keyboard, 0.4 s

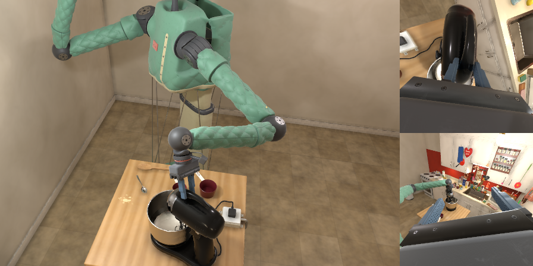R -503 471 1520, 38 7 -92, -84 -38 -37, 110. L 16 950 783, 18 86 -48, -68 -24 -69, 35. Camera 1309, 4 64 77, 100 -6 0

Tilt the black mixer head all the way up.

R> a1 L> d12 r14 s10 i5 j6 x35
